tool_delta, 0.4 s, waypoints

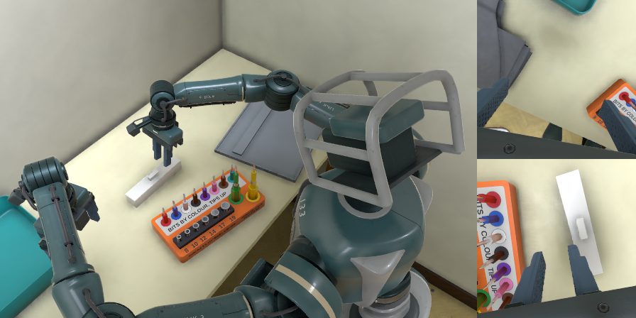R -208 919 799, -11 98 -14, -76 1 65, 29. L -337 809 477, 0 100 0, 37 0 93, 110. Base. Camera 1060, 0 76 66, 100 -1 0

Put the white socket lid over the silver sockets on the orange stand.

R500546552500516493500 L500500500 B500500500
